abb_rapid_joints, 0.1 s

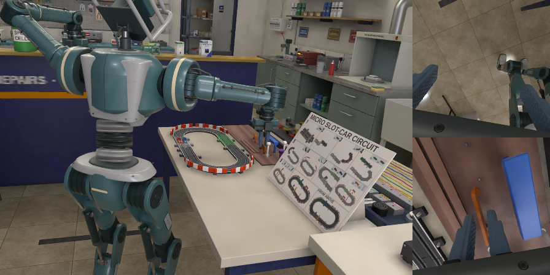R joints 76 66 -90 82 -94 77 -12, 474 -445 37, -1 0 -100, 47 -88 0, 16. L joints 13 129 -9 107 128 -85 8, 326 445 320, 0 0 -100, 0 -100 0, 110. Torso joints 430. Base. Camera -1078 -675 581, 90 29 -33, 33 -94 6
T_ROB_R: MoveAbsJ [76.0,66.2,-89.5,81.7,-94.0,77.4,-11.9], vmax, fine, tool0;
T_ROB_R: g_MoveTo 16.4;
T_ROB_L: MoveAbsJ [12.7,128.9,-8.7,107.3,128.1,-85.1,8.3], vmax, fine, tool0;
T_ROB_L: g_MoveTo 110.0;
Set_torso [429.9];
Set_base [0.0,0.0,0.0];

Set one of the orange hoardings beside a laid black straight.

T_ROB_R: MoveAbsJ [75.5,66.0,-89.6,81.4,-94.1,76.8,-12.0], vmax, fine, tool0;
